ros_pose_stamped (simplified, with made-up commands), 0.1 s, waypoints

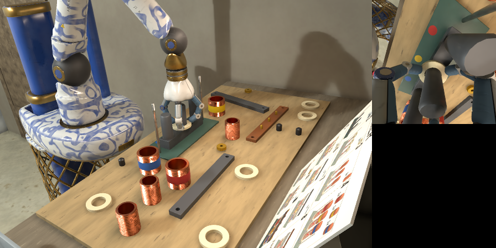R 359 164 56, 0 0 -100, 98 18 0, 48, tips 0 -34 136, 27 16 134, -27 16 134. Base. Camera 993 -407 498, -65 60 -46, 71 70 -9
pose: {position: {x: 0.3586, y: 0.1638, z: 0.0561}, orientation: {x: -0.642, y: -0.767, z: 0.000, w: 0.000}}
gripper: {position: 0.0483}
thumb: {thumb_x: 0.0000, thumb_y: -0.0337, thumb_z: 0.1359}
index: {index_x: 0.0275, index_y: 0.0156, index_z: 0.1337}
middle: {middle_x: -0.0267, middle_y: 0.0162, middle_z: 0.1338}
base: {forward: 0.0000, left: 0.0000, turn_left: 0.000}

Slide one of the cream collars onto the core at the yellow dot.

pose: {position: {x: 0.3594, y: 0.1636, z: 0.0564}, orientation: {x: -0.639, y: -0.769, z: 0.001, w: -0.003}}
gripper: {position: 0.0330}
thumb: {thumb_x: 0.0000, thumb_y: -0.0347, thumb_z: 0.1359}
index: {index_x: 0.0273, index_y: 0.0147, index_z: 0.1336}
middle: {middle_x: -0.0258, middle_y: 0.0160, middle_z: 0.1338}
base: {forward: 0.0002, left: -0.0001, turn_left: 0.000}
